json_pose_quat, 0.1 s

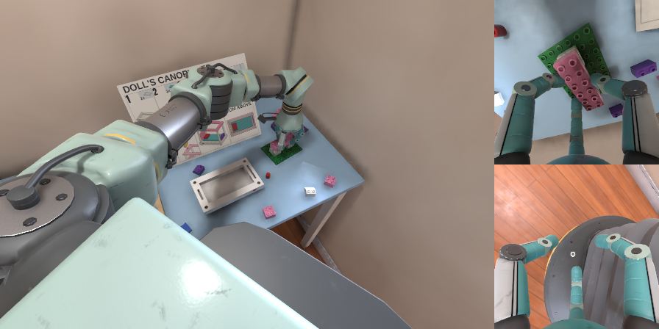R -93 -237 426, -54 12 -84, 23 97 -1, 60, tips 0 -38 147, 33 19 147, -33 19 147. L 624 241 834, 0 0 -100, 36 93 0, 39, tips 0 30 146, 22 -13 146, -23 -13 146. Base. Head 34 54. Camera 85 41 1460, 49 33 -81, 56 -83 0
{"right": {"position": [-0.093, -0.237, 0.426], "rotation": [0.286, -0.110, -0.952, -0.028], "gripper": 0.060, "thumb": [0.000, -0.038, 0.147], "index": [0.033, 0.019, 0.147], "middle": [-0.033, 0.019, 0.147]}, "left": {"position": [0.624, 0.241, 0.834], "rotation": [0.000, 0.186, 0.983, 0.002], "gripper": 0.039, "thumb": [0.000, 0.030, 0.146], "index": [0.022, -0.013, 0.146], "middle": [-0.023, -0.013, 0.146]}, "base": [0.000, 0.000, 0.000], "head": [0.593, 0.940]}

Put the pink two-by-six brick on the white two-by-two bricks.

{"left": {"position": [0.623, 0.241, 0.829], "rotation": [0.004, 0.187, 0.982, -0.002], "gripper": 0.023, "thumb": [0.000, 0.023, 0.144], "index": [0.022, -0.009, 0.145], "middle": [-0.023, -0.009, 0.145]}, "base": [0.000, 0.000, -0.001]}
